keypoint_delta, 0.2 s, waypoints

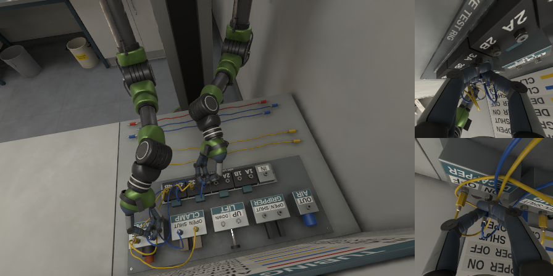R -201 615 30, 13 70 -70, 87 27 42, 0, tips 0 -3 142, 12 -4 142, -12 13 147. L -35 628 188, -24 72 -66, 77 -27 -58, 0, tips 0 4 142, 12 4 142, -12 -13 146. Base. Camera 707, -4 87 48, 100 5 0

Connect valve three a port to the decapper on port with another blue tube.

R501512500500502502500502502t500529477i500482488m500467481 L500510500499502501499501501t500471478i500518488m500531483 B500500500
